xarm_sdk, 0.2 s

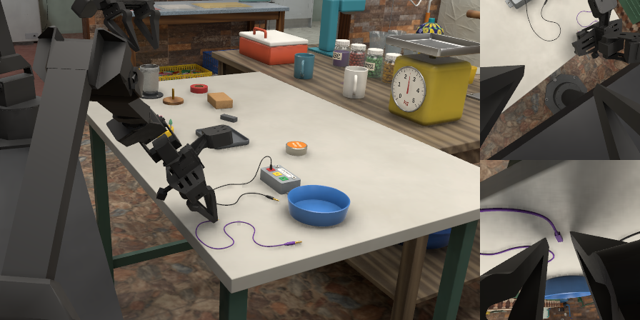R 385 -27 17, 53 -7 -85, 2 100 -6, 22. L 310 175 294, 27 -39 -88, -69 -71 10, 66. Camera 102 -871 494, 34 86 -38, 93 -36 3
right.set_servo_cartesian([385.4, -27.2, 16.8, -175.6, 32.1, -179.0])
right.set_gripper_position(282)
left.set_servo_cartesian([309.6, 175.4, 293.8, 173.4, -27.8, -41.1])
left.set_gripper_position(850)

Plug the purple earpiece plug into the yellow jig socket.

right.set_servo_cartesian([385.4, -27.3, 16.7, -175.5, 32.1, -178.9])
left.set_servo_cartesian([309.7, 175.5, 293.8, 173.4, -27.8, -41.0])
left.set_gripper_position(811)
